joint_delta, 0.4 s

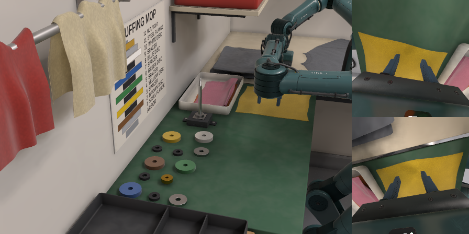R joints 120 57 -124 122 -82 73 -30, 387 -238 48, 4 0 -100, -100 0 -4, 55. L joints 88 8 -87 98 87 -93 -1, 385 -49 45, 2 0 -100, 100 -1 2, 55. Torso joints 275. Base. Camera 255 1420 700, 27 -85 -44, -95 -30 -1

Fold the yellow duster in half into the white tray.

R493513494526493501514500 L487499495522501501523500 B500500500
